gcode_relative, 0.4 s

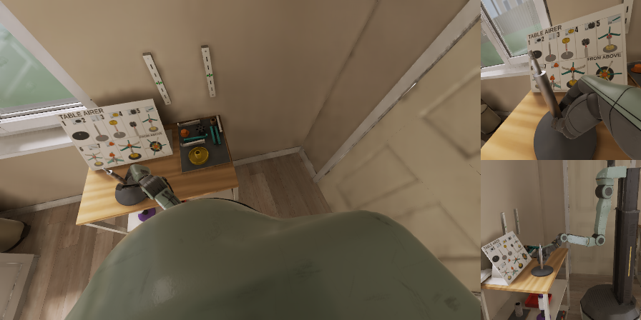R 617 270 76, 21 72 -66, 96 -29 0, 7, tips 21 38 148, 23 73 150, 8 54 76, -14 51 67. Base. Camera 89 -33 797, 45 -25 -86, -49 -87 0

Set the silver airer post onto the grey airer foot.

G91 G1 X0.0 Y0.0 Z0.0 A0.0 B0.0 C0.0 S10.7
M100 (thumb) 0.1 -8.8 1.8
M100 (index) -0.4 9.2 1.9
